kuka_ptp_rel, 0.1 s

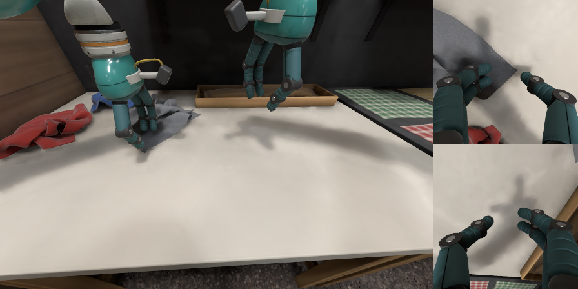R joints 74 44 -54 104 73 -100 50, 461 -109 116, 10 0 -100, 94 34 9, 36, tips 0 -27 146, 12 26 147, -12 26 147. L joints 63 43 -51 101 66 -98 63, 457 141 41, 4 0 -100, -100 0 -4, 44, tips 0 31 145, 12 -30 147, -12 -30 147. Torso joints 479. Base. Head -3 40. Camera 193 -4 223, 77 -4 -64, -5 -100 0

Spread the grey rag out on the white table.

R: GRIP(36.6)
L: PTP_REL {A1 0.01, A2 -0.21, A3 -0.11, A4 -0.57, A5 -0.18, A6 0.24, A7 -0.34}
L: GRIP(42.2)
